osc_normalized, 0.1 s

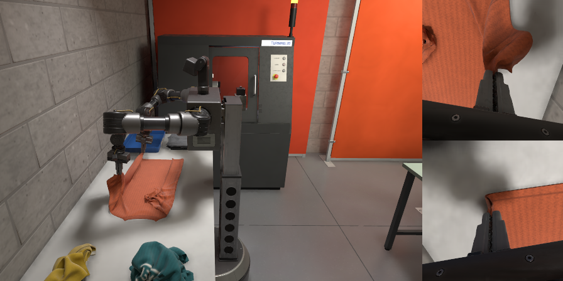R 482 -293 78, 18 0 -98, -98 2 -18, 2. L 511 169 164, 9 0 -100, 98 -18 9, 3. Base. Camera 33 1546 934, -2 -92 -39, -100 1 1

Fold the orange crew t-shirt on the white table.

[-0.044, -0.003, -0.005, -0.007, -0.021, 0.002, 1.00, -0.093, 0.004, -0.005, -0.008, -0.010, 0.029, 1.00, 0.000, 0.000, 0.000]
